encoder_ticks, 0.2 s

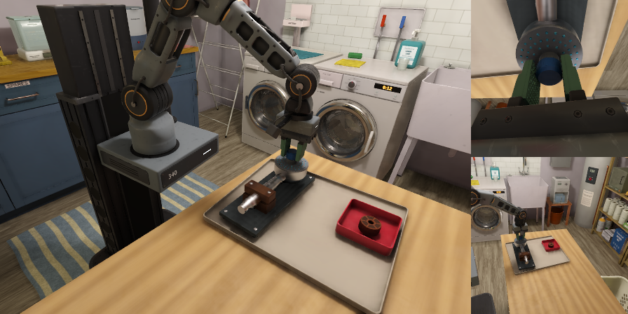R joints -11 23 103 0 54 -78, 502 86 107, 0 -1 -100, -100 1 0, 30. Torso joints 427. Base. Camera 709 -529 468, -46 73 -52, 84 54 2
1922,2312,3219,2042,2660,1158,30,427,0,0,2048

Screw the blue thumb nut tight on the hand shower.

1925,2310,3222,2047,2657,1465,27,427,0,0,2048
